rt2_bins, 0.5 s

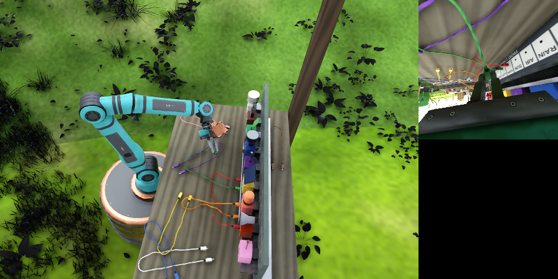R 485 21 942, 42 -62 -66, 82 57 -1, 13. Base. Camera 662 -924 2198, -14 62 -77, 97 23 2

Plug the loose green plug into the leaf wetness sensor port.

0 138 163 159 130 130 229 255 128 128 128
